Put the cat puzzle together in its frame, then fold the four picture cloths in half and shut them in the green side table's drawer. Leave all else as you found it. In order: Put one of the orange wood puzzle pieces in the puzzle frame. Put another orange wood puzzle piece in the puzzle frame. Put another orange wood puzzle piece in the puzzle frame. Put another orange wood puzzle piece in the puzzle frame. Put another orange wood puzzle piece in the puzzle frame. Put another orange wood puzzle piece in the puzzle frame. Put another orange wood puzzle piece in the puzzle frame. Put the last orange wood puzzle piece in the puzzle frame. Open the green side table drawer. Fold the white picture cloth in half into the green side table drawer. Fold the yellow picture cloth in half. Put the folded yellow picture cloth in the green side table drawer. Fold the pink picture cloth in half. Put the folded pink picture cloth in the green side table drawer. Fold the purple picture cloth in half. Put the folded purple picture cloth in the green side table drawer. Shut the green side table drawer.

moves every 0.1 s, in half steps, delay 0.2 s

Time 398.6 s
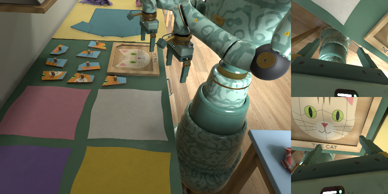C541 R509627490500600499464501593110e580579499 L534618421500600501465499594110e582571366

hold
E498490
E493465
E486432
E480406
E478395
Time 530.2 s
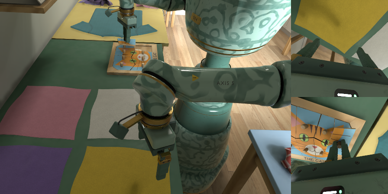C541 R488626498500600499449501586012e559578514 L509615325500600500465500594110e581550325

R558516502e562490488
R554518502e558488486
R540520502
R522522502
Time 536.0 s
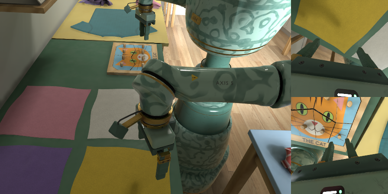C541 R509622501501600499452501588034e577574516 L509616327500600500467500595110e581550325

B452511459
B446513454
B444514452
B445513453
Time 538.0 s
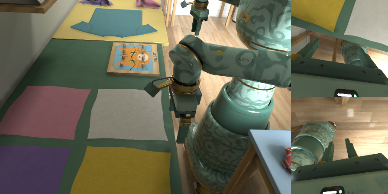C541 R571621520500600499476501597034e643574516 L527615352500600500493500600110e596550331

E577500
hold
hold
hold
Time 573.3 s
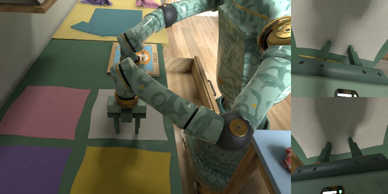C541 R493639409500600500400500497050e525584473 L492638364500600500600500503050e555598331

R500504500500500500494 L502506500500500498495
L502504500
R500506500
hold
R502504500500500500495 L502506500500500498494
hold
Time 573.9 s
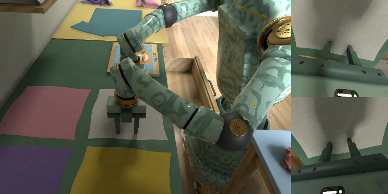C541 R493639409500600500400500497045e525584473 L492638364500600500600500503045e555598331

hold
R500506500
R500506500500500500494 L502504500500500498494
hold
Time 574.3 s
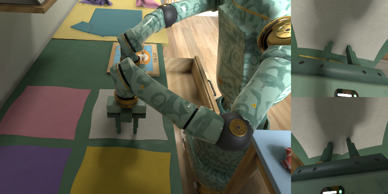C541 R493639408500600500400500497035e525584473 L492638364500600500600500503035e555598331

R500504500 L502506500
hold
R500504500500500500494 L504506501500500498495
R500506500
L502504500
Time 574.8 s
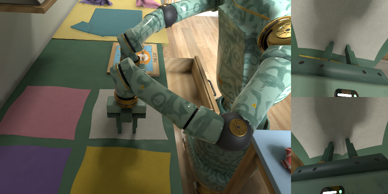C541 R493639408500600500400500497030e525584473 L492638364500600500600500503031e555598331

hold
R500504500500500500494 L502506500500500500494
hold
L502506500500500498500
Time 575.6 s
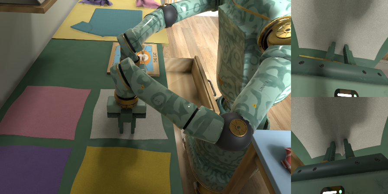C541 R493639408500600500400500497020e525584473 L492638364500600500600500503020e555598331

L502506500
R500504502500500500494 L502506500500500500494
hold
hold
R500506500
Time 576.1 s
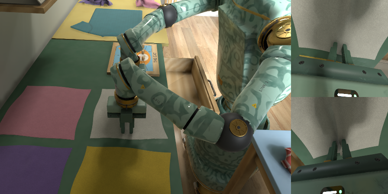C541 R493639408500600500400500497015e525584473 L492638364499600500600501503015e555598331

R500506500500500500495 L502504500500500498495
hold
L500506500
hold
R500504502500500500497 L502506500500500500497
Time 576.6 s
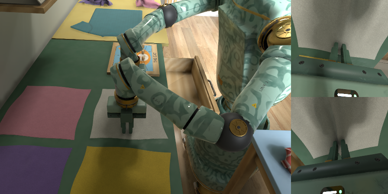C541 R493639408500600500400500497010e525584473 L492638364500600500600500503010e555598331

hold
R502506500 L502504500
L502504500500500498500
L502506500500500498495
hold
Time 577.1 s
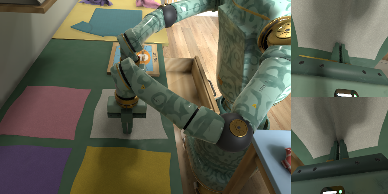C541 R493639408500600500400500497006e525584473 L492638364499600500600501503005e555598331

hold
L500504500
hold
R500504500
L502506500
R502506500500500500495
hold
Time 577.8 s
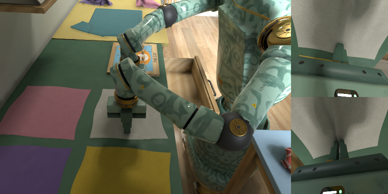C541 R493639408500600500400500497006e525584473 L492638364500600500600500502000e555598331

L502504500
hold
hold
R502504500 L500506500
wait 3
L500500500
hold
L502498500
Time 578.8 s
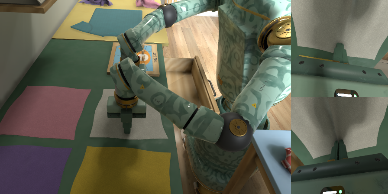C541 R493639408500600500400500497002e525584473 L492638364500600500600500502000e555598331

L502494500498498500524
L499494504
L499496506500500500540
L501498506500500500540
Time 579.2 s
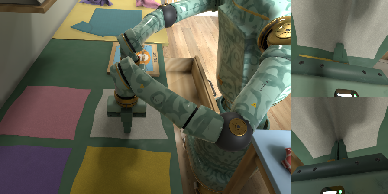C541 R493639408500600500400500497002e525584473 L492637364500600500600500503000e555597331

L501500506500500500540
L501500506500500500540
L501502506500500500536
hold
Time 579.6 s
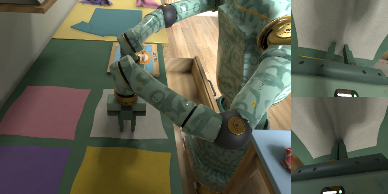C541 R493639408500600500400500497002e525584473 L492637365501600500600499503040e554597332

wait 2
L500500500
L500502500
L500506500
L502506500
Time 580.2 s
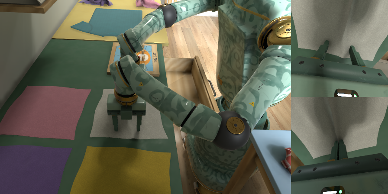C541 R493639408500600500400500497002e525584473 L492638366501600500600499503060e554598332

L502508500
hold
L502506500
hold
hold
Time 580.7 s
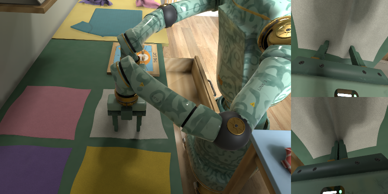C541 R493639408500600500400500497002e525584473 L492638366500600500600500503060e554598332

hold
hold
hold
L502506500500500500500
hold
L502506500500500500500
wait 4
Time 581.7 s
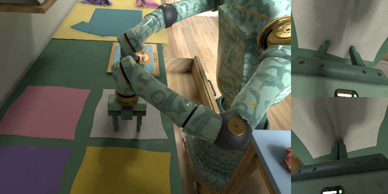C541 R493639408500600500400500497002e525584473 L492638366499600500600501503060e555598332

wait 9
L500506500500500498500
hold
L502506500
hold
hold
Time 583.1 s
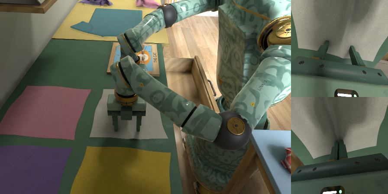C541 R493639408500600500400500497002e525584473 L492638366499600500600501503060e555598332

hold
hold
hold
hold
hold
L502508500
hold
L502506500
hold
hold
hold
hold
L502506500500500500500
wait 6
L502506500500500500494
hold
hold
hold
hold
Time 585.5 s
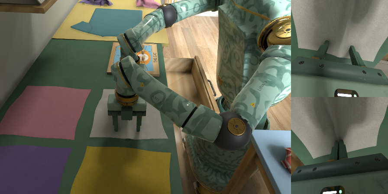C541 R493639408500600500400500497002e525584473 L492638366499600500600501503058e555598332

hold
L500508500500500500495
hold
L500506500
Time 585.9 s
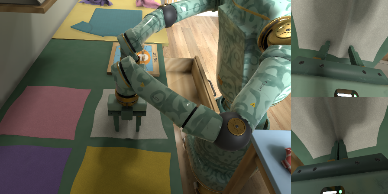C541 R493639408500600500400500497002e525584473 L492638366499600500600501503051e555598332

hold
L500506500500500500493
hold
hold
hold
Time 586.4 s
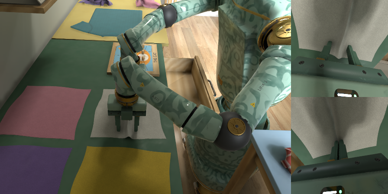C541 R493639408500600500400500497002e525584473 L492638366499600500600501503045e555598332

L502506500498500500495
hold
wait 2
L500506500500500500494
hold
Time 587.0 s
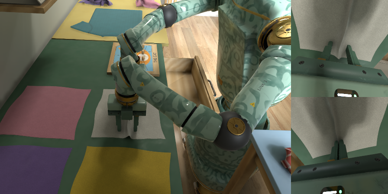C541 R493639408500600500400500497002e525584473 L492638366499600500600501503041e554598332

hold
hold
L500506500500500500494
hold
hold
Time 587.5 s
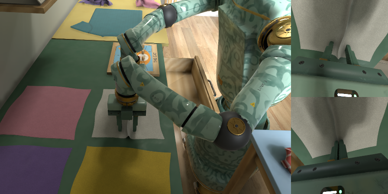C541 R493639408500600500400500497002e525584473 L492638366499600500600501503031e554598332

hold
L502506500500500500493
hold
hold
hold
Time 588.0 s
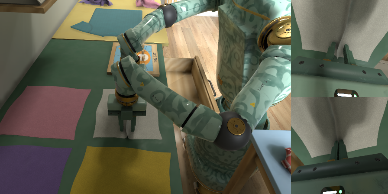C541 R493639408500600500400500497002e525584473 L492638366499600500600501503024e555598332

L500506500500500500495
hold
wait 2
L500506498500500500494
hold
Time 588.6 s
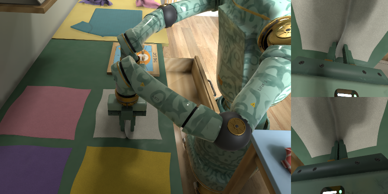C541 R493639408500600500400500497002e525584473 L492638366499600500600501503020e555598332

hold
hold
L500506500498500500494
hold
hold
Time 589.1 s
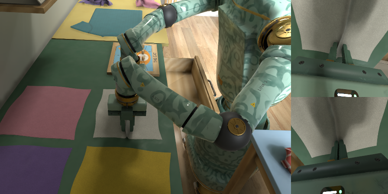C541 R493639408500600500400500497002e525584473 L492638366499600500600501503010e555598332

hold
L500506500500500500497
L500506500500500500504
L500506498500500500514
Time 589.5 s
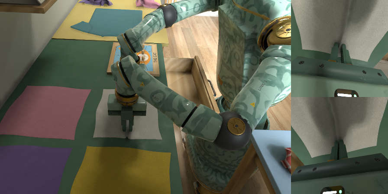C541 R493639408500600500400500497002e525584473 L492638366499600500600501503004e555598332

L500506500500500500503
L502506500500500500491
L502506500500500500491
L502506498500500500491
hold
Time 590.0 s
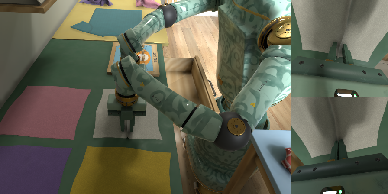C541 R493639408500600500400500497002e525584473 L492638366499600500600501503008e555598332

L500506498498500500495
hold
hold
L500506500500500500500
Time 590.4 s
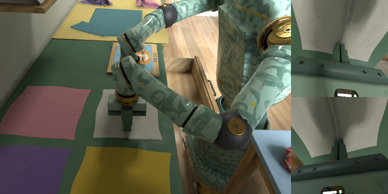C541 R493639408500600500400500497002e525584473 L492638366499600500600501503002e555598332

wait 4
R504498501 L502498500
R506492501 L506492501
R512484503 L514484503
R521480505 L521482507
R526486510 L526486510
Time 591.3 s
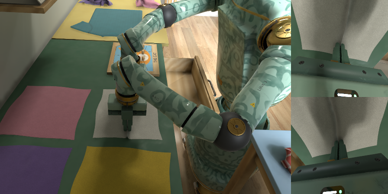C541 R493638409500600500400500497002e524583475 L493637366499600500600501503002e555597330

R529490508 L530490513
R530490511 L530490511
R531490509 L528490510
R523492507 L525492509
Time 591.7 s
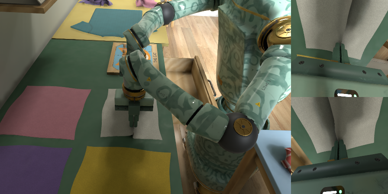C541 R500635411500600500400500497002e522583480 L499634368499600500600501503002e557595327

R517494506 L517494506
L510496502
hold
hold
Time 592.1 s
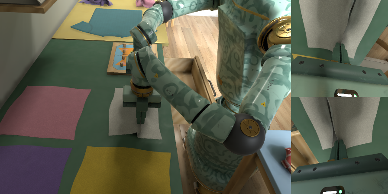C541 R504634412500600500400500497002e521582482 L503633370499600500600501503002e559593326

hold
R502494500 L502494502
R502480500500500502500e504474501 L502480500e503464497
R502464500e513452499 L502464500e507434495
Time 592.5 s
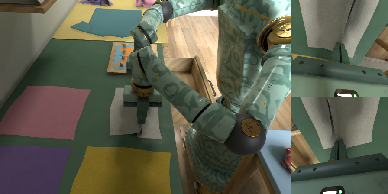C541 R504633412500600500400500497002e521582482 L503632370499600500600501503002e559593326

R504450501e517442496 L502450500500500502500e509424498
R504444501e517444496 L502444500e508428500
R500450500e517450496 L500450500e508438502
R500456500e517454496 L500456500e507444504
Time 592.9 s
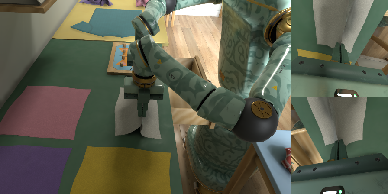C541 R504622412500600500400500497002e524570482 L503620370498600499600502503002e560577325

R502464500e517462496 L502462500e507452506
R500462500e518464494 L502462500e509454506
R500462500e518464492 L502464500e507452506
R502470500e518470492 L500470500e507454506
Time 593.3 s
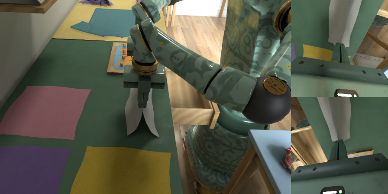C541 R504613412500600500400500497002e528561480 L503612370499600500600501503002e561566326

R502482502500500500500e518480492 L500482500e507464508
R500496502 L500494500500500498500
L500500500
hold
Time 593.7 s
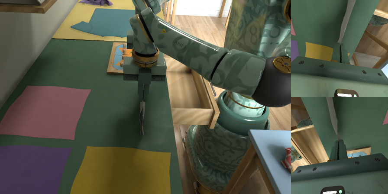C541 R504610412500600500400500497002e532556479 L503609370499600500600501503002e562558328

hold
hold
hold
hold
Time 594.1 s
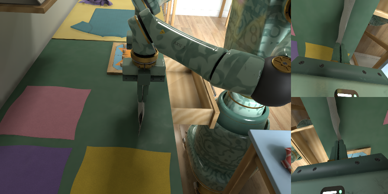C541 R504610412500600500400500497002e532556479 L503609370500600500600500503002e562559328

hold
hold
hold
hold
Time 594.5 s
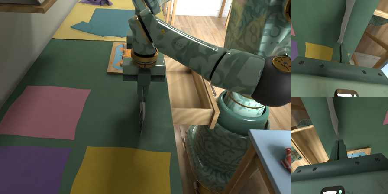C541 R504610412500600500400500497002e532556479 L503609370500600500600500503002e562558328

hold
hold
hold
hold
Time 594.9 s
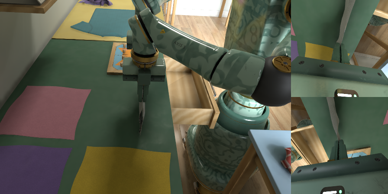C541 R504610412500600500400500497002e532556479 L503609370500600500600500503002e562558328

hold
hold
hold
R511500505 L511500505
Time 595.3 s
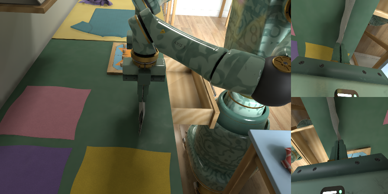C541 R504610412500600500400500497002e532556479 L503609370500600500600500503002e562558328

R521500509 L523500509
R532502513 L534502514
R544502516 L543504518
R547504519 L545504518
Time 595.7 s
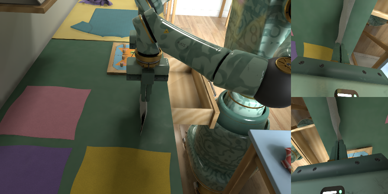C541 R508611414500600500400500497002e531557483 L507609372499600500600501503002e564558326

R547504519 L545502518
R545504520 L545504520
R542504524 L544504524
R539504529 L541504527
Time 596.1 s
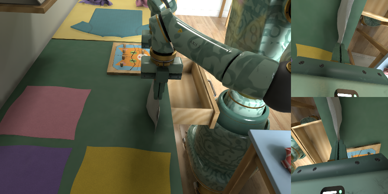C541 R519612419500600500400500497002e529558490 L518611377499600500600501503002e568558324

R538504531 L536504531
R536504532 L535504534
R533504534 L535504534
R533504534 L533504534
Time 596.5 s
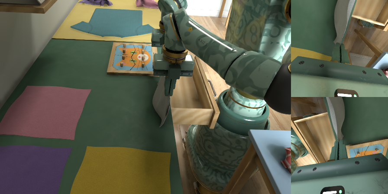C541 R526613425500600500400500497002e528558497 L526612383499600500600501503002e568559324

R531504536 L531504536
R524504542 L524504542
R514502546 L514502546
R510502547e502506546 L512500548
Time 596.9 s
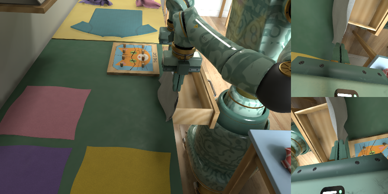C541 R533614433500600500400500497002e528558506 L532613391500600500600500503002e564560326

R510502547e504508546 L512502548
R512502548 L512502548
R512502548 L510502547
R508504547 L508502549502500502500
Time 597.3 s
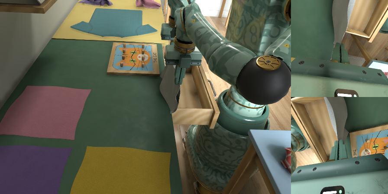C541 R535614444500600500400500497002e528559516 L535613401500600500600500503002e557561333

R504506548 L504504548
R501506549 L502506548500500500500
R502508548 L502506548
R501512543 L500510545
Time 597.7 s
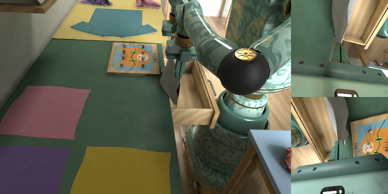C541 R536616456500600500400500497002e531560527 L535615413499600500600501503002e551562341

R500518539 L500518539
R500530529 L500530529
R498540518e519534516 L500540518e504538517
R498544510e517540508 L498546508e510542510
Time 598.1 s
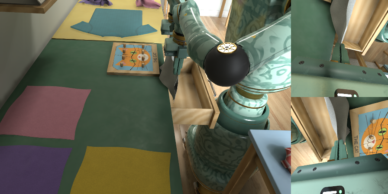C541 R535621463501600500400501497002e534563535 L535620421500600500600500503002e547565349

R497548503 L498548502e513538505
R498548502 L500548502e514536503
R500546500 L500544500e514534503
R500536500 L502536500
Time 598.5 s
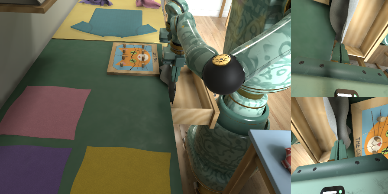C541 R535631464501600500400501497002e538571536 L534630422500600500600500503002e550574351

R500524500 L500526500
R500512500 L500512500
hold
R500500500 L502500498
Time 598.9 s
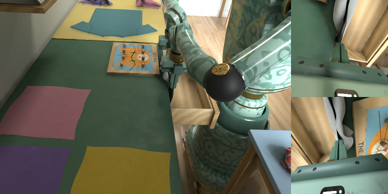C541 R535637464501600500400501497002e539575536 L534636422499600500600501503002e551578352

hold
hold
hold
hold
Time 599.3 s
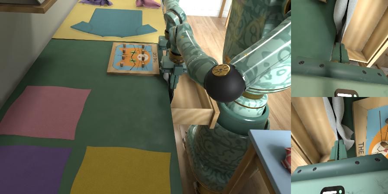C541 R535637464501600500400501497002e539575536 L534636422499600500600501503002e552578351

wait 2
R508496500 L506494501
R514490501 L514490501
R520486500 L522486501
R527484500 L526484502
R531482501 L527482500
